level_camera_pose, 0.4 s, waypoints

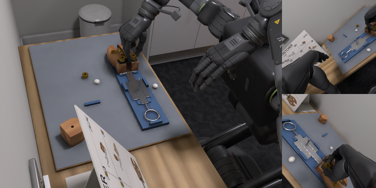R 30 628 826, 2 100 0, -78 1 -62, 7, tips 14 31 124, 15 62 125, 6 44 63, -10 41 57, -22 41 52. L 238 509 597, 0 100 0, 95 0 30, 96, tips 15 12 123, 21 -106 124, 4 -106 125, -13 -107 122, -28 -104 102. Camera 718, 6 70 71, 100 -9 0
R508657457502600500422501438007t500500500i500500500m500500500r500500500l500500500 L559627399500600500595500530096t500500500i500500500m500500500r500500500l500500500

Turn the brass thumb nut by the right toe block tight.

R507657457502600500416501445000t504509498i501492497m500500499r500500499 L560627399
